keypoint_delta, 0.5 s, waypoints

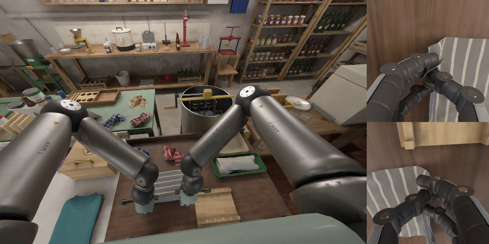R 10 692 145, -10 100 1, 11 2 -99, 0, tips 0 -5 144, 23 -5 144, 0 8 149, -23 -3 145. L -174 692 115, -16 99 0, -11 -2 99, 0, tips 0 8 145, 23 4 144, 0 -9 150, -23 4 144. Base. Camera 780, 0 73 69, 100 0 0

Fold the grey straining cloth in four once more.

R501493544487498473487494473t500510495i500500500m500487495r500499499 L485489546519502476519498476t500489494i500500500m500514494r500500500 B500500500
